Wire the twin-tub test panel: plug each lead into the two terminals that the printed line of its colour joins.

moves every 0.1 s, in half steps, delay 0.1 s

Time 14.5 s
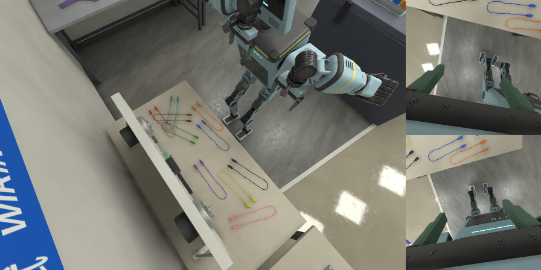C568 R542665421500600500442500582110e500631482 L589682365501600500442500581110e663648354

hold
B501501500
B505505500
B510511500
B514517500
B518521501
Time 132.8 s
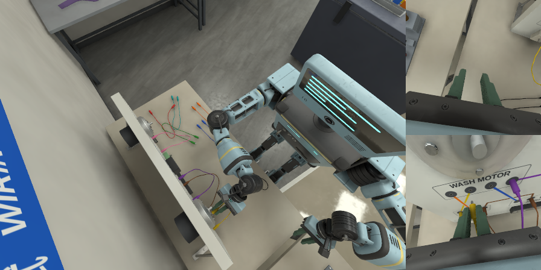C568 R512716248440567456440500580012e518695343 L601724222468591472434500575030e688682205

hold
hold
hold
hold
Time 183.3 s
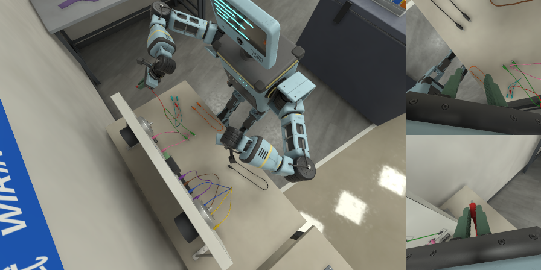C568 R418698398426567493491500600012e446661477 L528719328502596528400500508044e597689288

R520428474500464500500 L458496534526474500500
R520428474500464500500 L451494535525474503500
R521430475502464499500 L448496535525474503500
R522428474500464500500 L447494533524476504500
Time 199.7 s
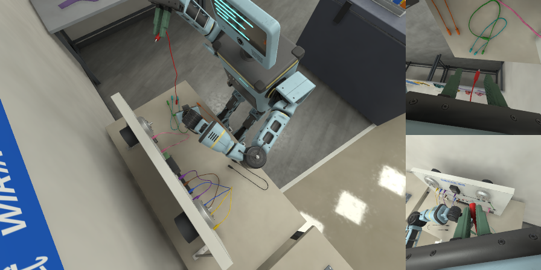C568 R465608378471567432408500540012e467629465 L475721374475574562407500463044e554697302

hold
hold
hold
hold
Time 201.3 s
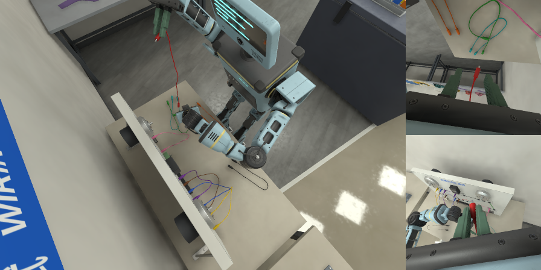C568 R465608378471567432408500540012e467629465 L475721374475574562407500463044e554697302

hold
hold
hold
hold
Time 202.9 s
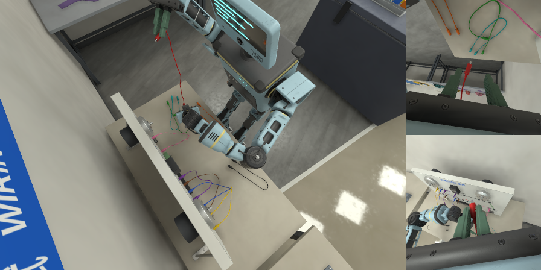C568 R465608378471567432408500540012e467629465 L475721374475574562407500463044e554697302

hold
hold
hold
hold
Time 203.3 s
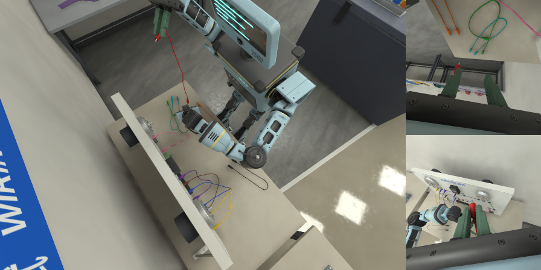C568 R465608378471567432408500540012e467629465 L475721374475574562407500463044e554697302

hold
hold
hold
hold
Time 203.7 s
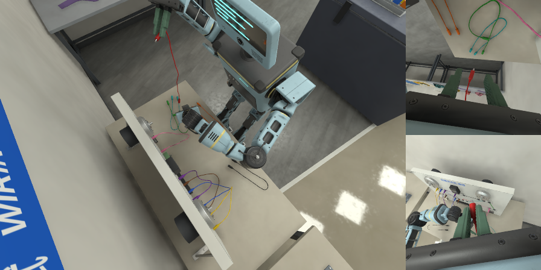C568 R465608378471567432408500540012e467629465 L475721374475574562407500463044e554697302

hold
hold
hold
hold
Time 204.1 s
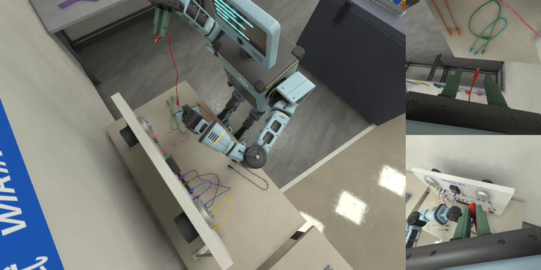C568 R465608378471567432408500540012e467629465 L475721374475574562407500463044e554697302

hold
hold
hold
hold
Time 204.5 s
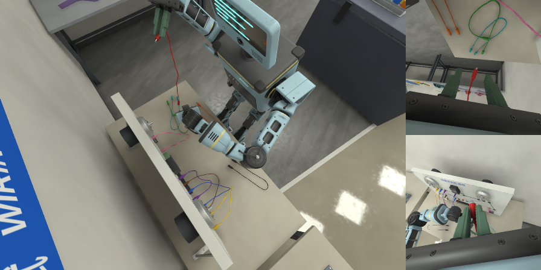C568 R465608378471567432408500540012e467629465 L475721374475574562407500463044e554697302

hold
hold
hold
hold
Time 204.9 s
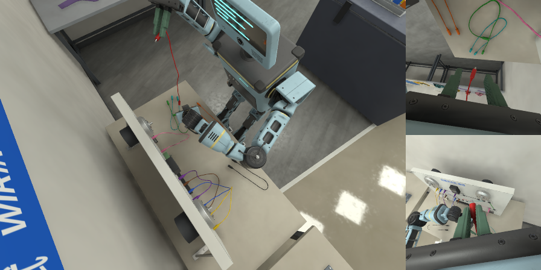C568 R465608378471567432408500540012e467629465 L475721374475574562407500463044e554697302

hold
hold
hold
hold
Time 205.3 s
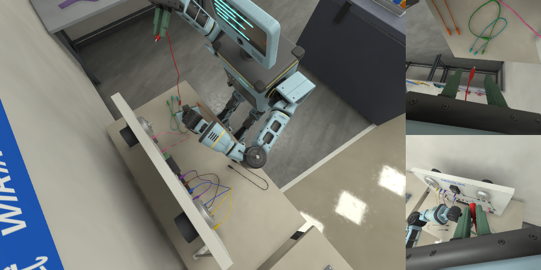C568 R465608378471567432408500540012e467629465 L475721374475574562407500463044e554697302

hold
hold
hold
hold
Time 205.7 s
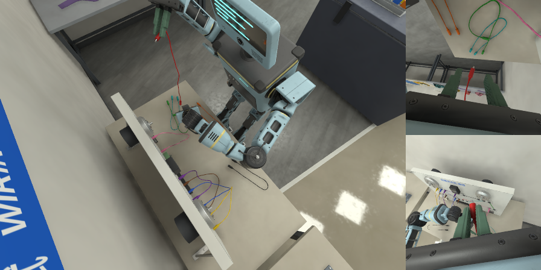C568 R465608378471567432408500540012e467629465 L475721374475574562407500463044e554697302

hold
hold
L487520521
L471538547
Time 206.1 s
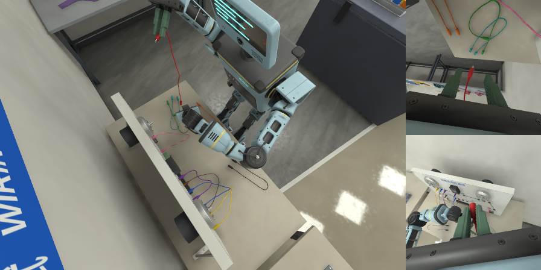C568 R465608378471567432408500540012e467629465 L475722374475574562407500462044e554697302

L462540564
L460530569e452504542
L470520558
L482508541
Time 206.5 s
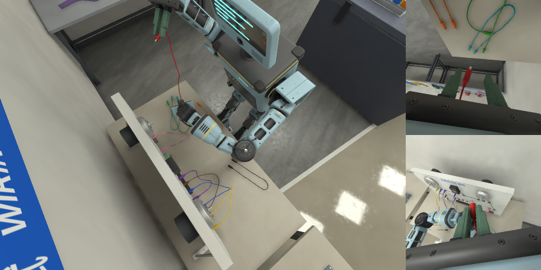C568 R465608379470567432408500540012e467629465 L467730388475575562407500463044e545700310

L491504520
R502500499
hold
hold
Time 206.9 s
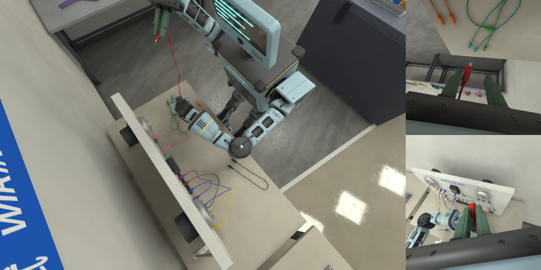C568 R465608378471567432408500540012e467629465 L465730392475574562407500463044e541700314

L514500499
L527500498500500500460
L522500498500500500460
L507500499500500500463
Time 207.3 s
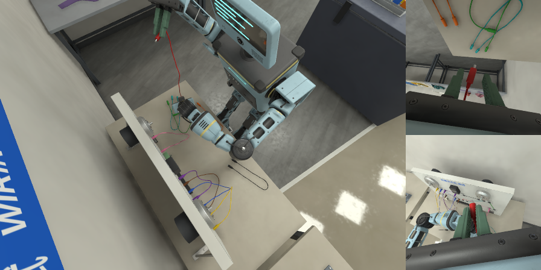C568 R465608378471567432408500540012e467629465 L469730392475574562407500463030e543700312

hold
hold
hold
hold
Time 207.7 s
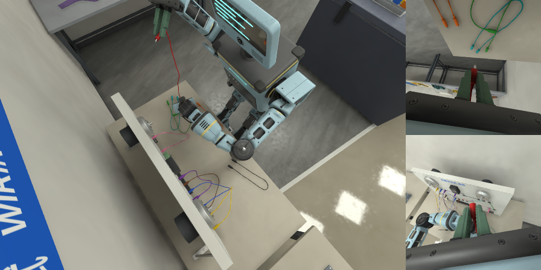C568 R465608378471567432408500540012e467629465 L469730392475574562407500463011e543700312

hold
hold
hold
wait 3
R491528505 L511482488
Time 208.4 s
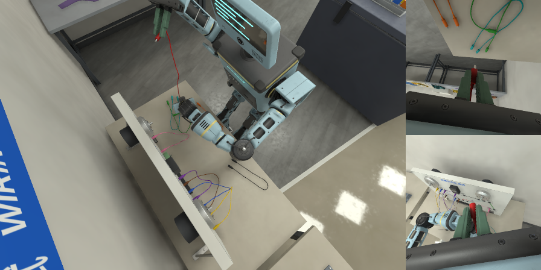C568 R465608378471567432408500540012e467629465 L469730392475574562407500463011e543700312

R482556507 L522464474497502500500
R477576501 L538462464490508498500
R481586490e462544523 L551470458482516494500
R486592480e468542518 L562478452477522491500
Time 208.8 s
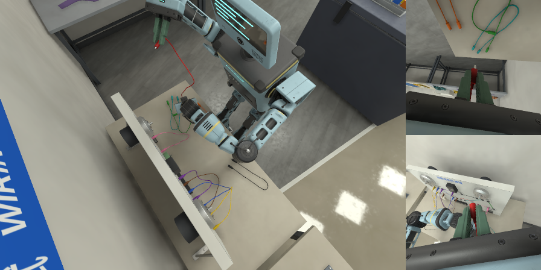C568 R462619379470567432408500540012e461635469 L474725387477577560406499465011e546697308

R490588475 L562484449474524490500e520456481
R490588472 L559490446472524492500
R494586471 L557492443472524494500
R496588470 L553500441471524496500
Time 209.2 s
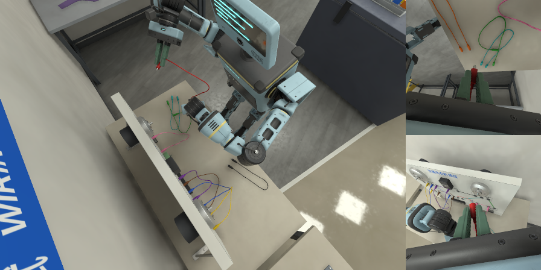C568 R459638374470567432408500540012e454644472 L487721376491588547402499481011e551688303

R497586468 L549502439471522496500
R499584467e485528491 L546504439472524497500
R502584467 L540506436472524500500
R502584467500502500500 L538510436470522501500
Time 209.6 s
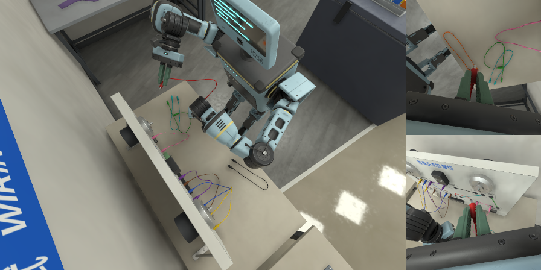C568 R459658367471567432408500540012e450652470 L498721363499596528400500500011e557683300

R502586467500506500500 L534512434470524501500
R503582466500508500500 L528512433471524503500
R503582466500510500500e495522468 L524516434473522504500e533488486
R505582468500510500500e498520463 L519518435472522507500
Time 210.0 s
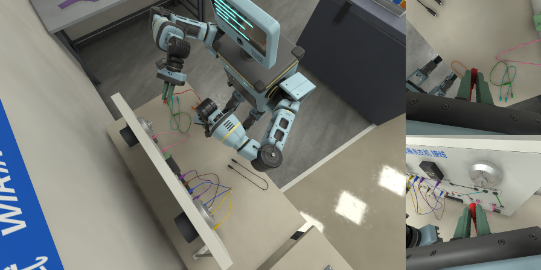C568 R459676359468567433410500543012e447659464 L505723348501600506402500518011e564680297

R506580469500512500500e497526458 L515518436472524507500
R506580467500512500500e497528456 L511520437472524507500
R506580467498512501500 L505522437472524510500
R507582468500514500500 L502524439473524512500
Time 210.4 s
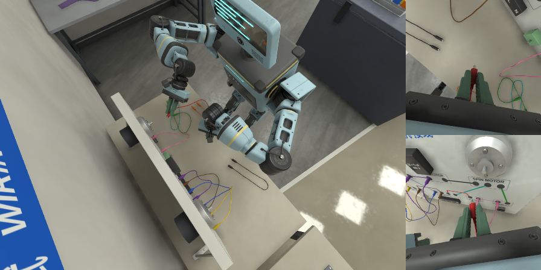C568 R460694352462567436414500551012e447664456 L509727334494599486406500535011e571679293

R507576468500516500500 L497522440475522513500
R507578468500516500500 L494528443476522515500
R507578468500516500500e514534445 L490528446476524515500
R505576468498516501500e515534449 L485528447476524517500
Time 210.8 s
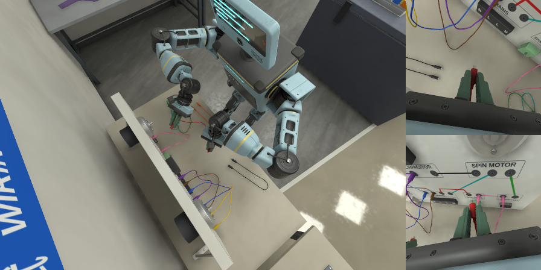C568 R462712345455567441420500560012e448673444 L508733320481593469414500551011e580682290

R505574468498516501500e518536449 L482530450476524517500
R505576468500516500500 L479534452478524518500
R503570466500516500500 L472532453480524519500
R502570465500516500500 L466534455481522521500e530524496
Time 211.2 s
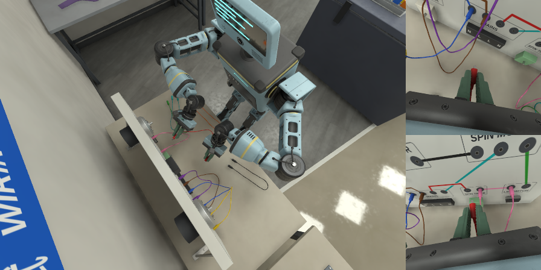C568 R463729338448567447428500570012e452681432 L504740309463583458425500567011e588687288

R495566463500516500500 L462534456481522521500e526524497
R486560457500516500500 L456532453484520518500e513522500
R479554455500512500500 L453530448489514515500
R473534460500506500500 L458520455
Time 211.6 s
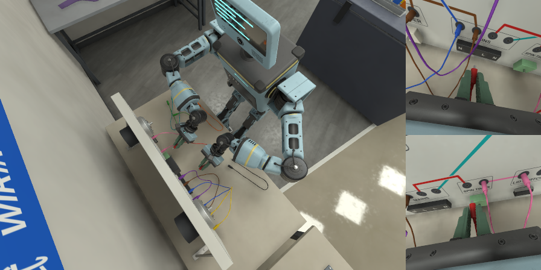C568 R462744329442567454438500578012e459691421 L496748299444570455438500578011e593692288

R473514470 L465510467500502503500
R483502486 L479502484
hold
hold
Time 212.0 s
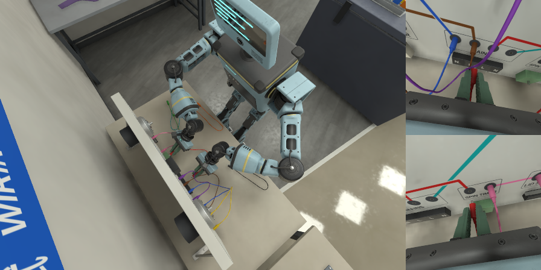C568 R457749322441567456440500580012e462695417 L489751292440567456440500580011e591695288

hold
R488500489e505494493
R478502479e510496490
R481502480
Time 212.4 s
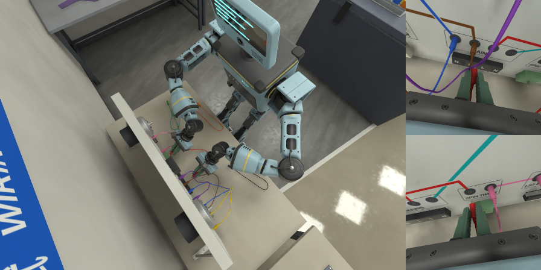C568 R456749322441567455440500580012e463694416 L489751292440567456440500580011e591695288

R487502487
R487500490
R485498489
R482498484
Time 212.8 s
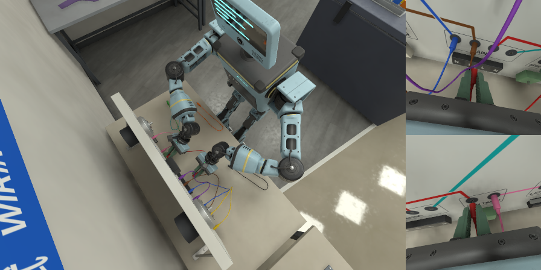C568 R452749318441567456440500580012e464695415 L489751292440567456440500580011e591695288

R476498481
hold
R484498487
hold
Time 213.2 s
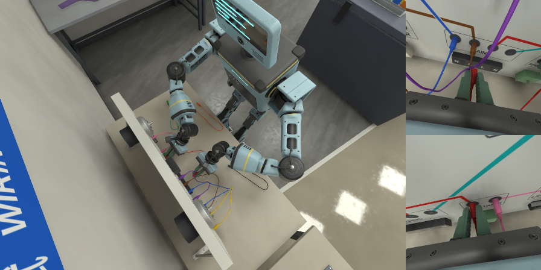C568 R450749317441569457440499580012e465695414 L489750292440567455440500580011e591695288

hold
R493498495495500504500
R500498500
R503498500
hold
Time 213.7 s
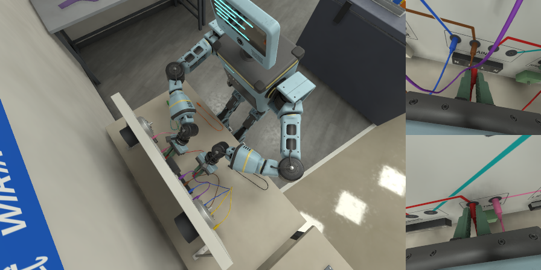C568 R450749317441567456440500580012e464695414 L489751292440567456440500580011e591695288

hold
R503498500500500500518
hold
hold
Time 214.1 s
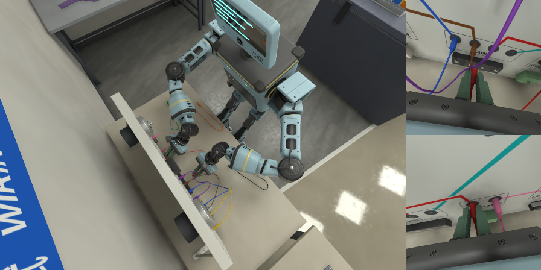C568 R450749317441567456440500580020e464696414 L489751292440567456440500580011e591695288

hold
R505490509
R517472524e483474517
R521456548e470462533 L498498501
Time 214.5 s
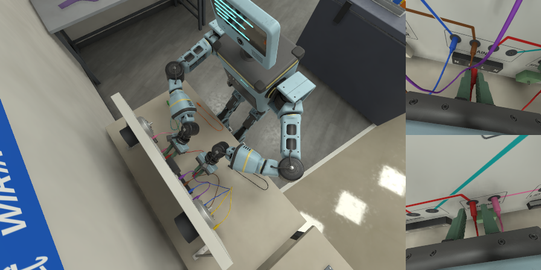C568 R452747319441567456440500580030e464695415 L489751292440567456440500580011e591695288

R514450571503502495500e458460550 L495498504
R501450587506502492500e452462565 L491500505
R492458594508502491500e453466572 L491500505
R486464599508504491500e457470577 L491498505
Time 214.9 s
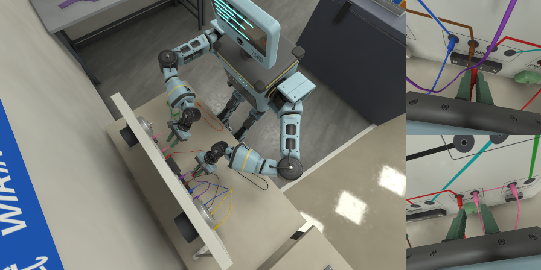C568 R454737335443570458440500580030e456687425 L488751292440567455440500580011e590695288

R483474602510504490500e461476581 L491500505
R483474602508502488500e464478589 L488500505
R481478603508502488500e470484589 L488500505
R482482605510504490500e474486594 L491500505
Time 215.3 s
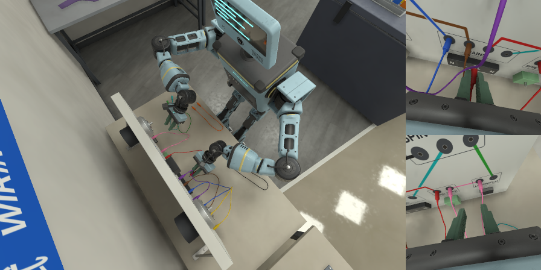C568 R451730357448577463442500581030e447681444 L485750293440567456440500580011e587695289

R485486605510504490500e481488593 L491500505
R487486604507504489500e486490599 L490498503
R488490605507504489500e491494603 L490500503
R489490607508502491500e500494601 L490500503
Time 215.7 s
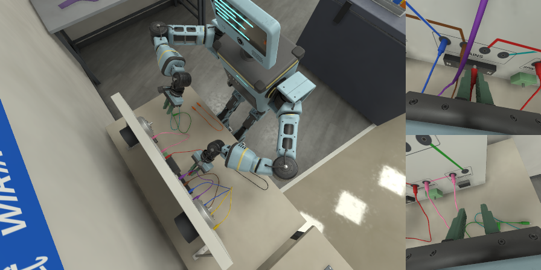C568 R448727380453582468444500583030e442678465 L483751294440567456440500580011e585695289

R492490607508502491500 L490498503
R495492608508504488500 L490500503
R497494606508504488500 L488502502
R497494603507502489500 L488500502
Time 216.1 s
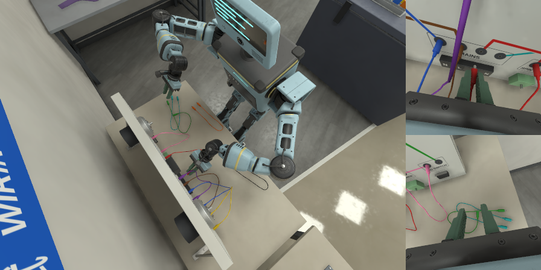C568 R447725403459587474446500584030e444678488 L481751295441567456440500580011e583695290

R498496602506502492500 L488500502
R499498587505502493500 L489500499
R494498562 L491498495
R495498535 L495500497
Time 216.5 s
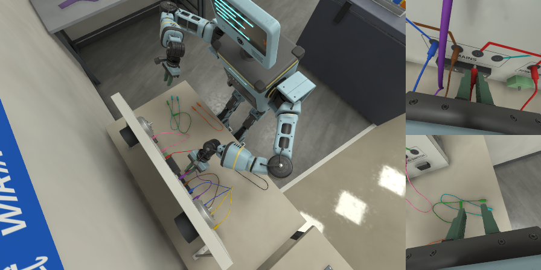C568 R446724425464590477447500585030e453681513 L478750295441567456440500580011e580695290

R497500513 L496500498
hold
hold
R500500500
